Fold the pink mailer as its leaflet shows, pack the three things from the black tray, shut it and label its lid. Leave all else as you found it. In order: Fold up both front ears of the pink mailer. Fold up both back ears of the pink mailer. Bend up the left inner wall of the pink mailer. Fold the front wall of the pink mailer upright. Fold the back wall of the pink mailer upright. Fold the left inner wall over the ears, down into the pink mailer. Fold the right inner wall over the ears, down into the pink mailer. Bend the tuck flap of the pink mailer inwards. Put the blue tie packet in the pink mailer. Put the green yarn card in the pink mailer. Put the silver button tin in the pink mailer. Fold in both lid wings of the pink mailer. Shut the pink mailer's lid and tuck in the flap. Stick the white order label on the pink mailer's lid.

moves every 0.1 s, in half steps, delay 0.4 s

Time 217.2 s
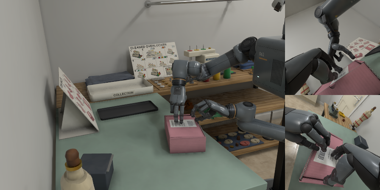C519 R537624518504599515471515405070t516503623i527590625m506589625r487540566e582598609 L552621508417555499555583501015t517469623i525438625m506437625r487460566e679634462

R504504503 L523490467499500504500
R510492503m500505501 L520486444499500506500
R524484501 L514478423501500508500
R538478499m500501500 L511472407501500510500
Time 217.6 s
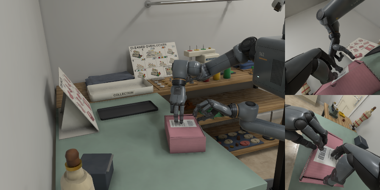C519 R537624518504599515471515405070t516503623i527590625m506590625r487540566e582598609 L555620508417555499555583501015t517469623i525438625m506437625r487460566e681633461

R546488500i500500501m500497499 L504470398501500510500
R542504502m500496499 L495472398499500510500
R530516502 L486476407499500508500
R516522500 L482480421501498506500
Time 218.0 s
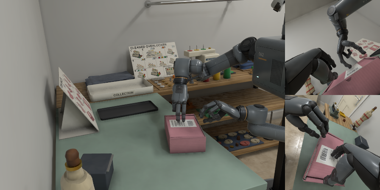C519 R541621519505599516471517406072t516503623i527590624m506594626r487540566e582598609 L559616494414551499551586501015t517469623i525438625m506437625r487460566e688629451

R506520499 L487488448
R502514500 L495494477
R498504502 L499498496
R492492503
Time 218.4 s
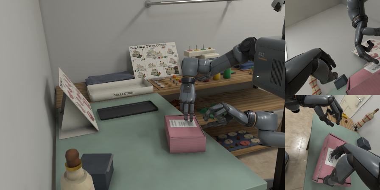C519 R549622519505598517471517406071t516503623i527590625m506591625r487540566e584600612 L558610473411545500545589501015t517469623i525438625m506437625r487460566e691619435

R472484500i500500499
R444482498
R428490498
R423502500
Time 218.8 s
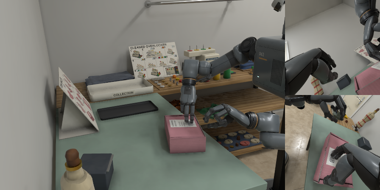C519 R549624519505599516471517406070t516503623i527590625m506590625r487540566e585601612 L556609468410544499544590501015t517469623i525438625m506437625r487460566e690616432

R441512500
R468516500i500500501
R488516500
R498512502
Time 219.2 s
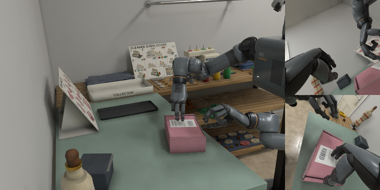C519 R537621519506598517471517406070t516503623i527590624m506590625r487540566e581597609 L556609468410544499544590501015t517469623i525438625m506437625r487460566e690616432

R500512502
hold
Rm500502500
hold
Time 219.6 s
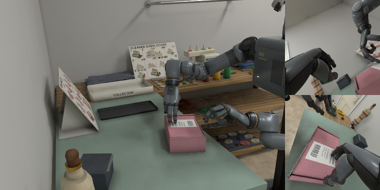C519 R530623518505599516472516406070t516503623i527590625m506589624r487540566e579596606 L557609468410544499544590501015t517469623i525438625m506437625r487460566e690616432

Ri500501499m500503500
R499498504 L497500496t500506500i501494500m500494500
R499474504 L495498489t500512500i501489500m500489500
R503448521 L494494483t500516500i501484500m500484500
R511434554m500499500 L495490479
R514436589 L495488475
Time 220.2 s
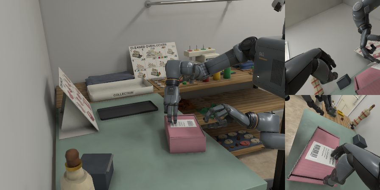C519 R530624518505599515471516405070t516503623i527589625m506589624r487540566e580597606 L557609468410544499544590501015t517469623i525438625m506437625r487460566e690616432

R518446609i500500501 L494488473
R519454614 L492488473e495482479
R518458609 L492490473t500501500e495482479
R516462595 L493490475e498488486
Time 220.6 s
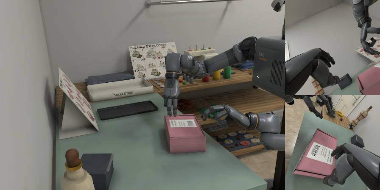C519 R531614524505599516471517406071t516503623i528590624m506591624r487540566e579593610 L555608465410544499544590501045t517484623i526422625m506422625r487460566e690615430

R512470576 L495492479e499492492
R509480552 L496494483e499494494
R505492523 Le501496496
hold
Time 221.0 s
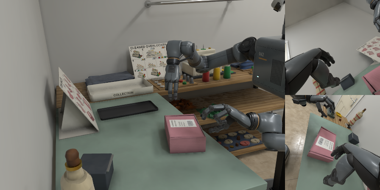C519 R535604547504599516471516406071t516503623i528590625m506590624r487540566e587589626 L554605459410544499544590501049t517486623i527420625m506420625r487460566e689611426

hold
R500500500
hold
hold
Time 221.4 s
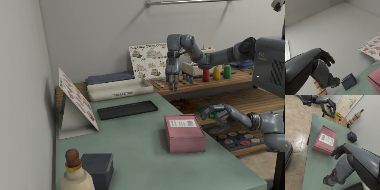C519 R537599559504599516471516406071t516503623i528590625m506590624r487540566e592587633 L553604456410544499544590501050t517486623i527420625m506420625r487460566e689610425

L502498500
hold
hold
hold
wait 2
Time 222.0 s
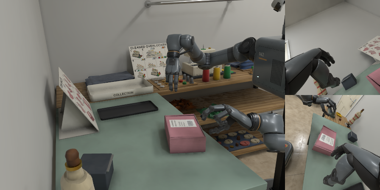C519 R537599559505599516471517406071t516503623i528590625m506590624r487540566e592587633 L553604456410544499544590501050t517486623i527420625m506420625r487460566e689610425

hold
hold
hold
hold
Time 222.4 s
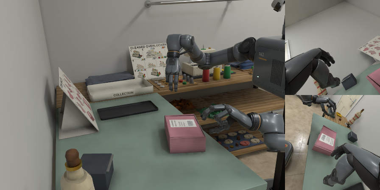C519 R537599559505599516471517406071t516503623i528590625m506590624r487540566e592587633 L553604456410544499544590501050t517486623i527420625m506420625r487460566e689610425

hold
hold
hold
hold
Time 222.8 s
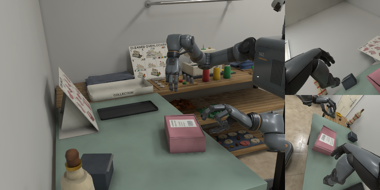C519 R537599559505599516471517406071t516503623i528590625m506590624r487540566e592587633 L553604456410544499544590501050t517486623i527420625m506420625r487460566e689610425

done
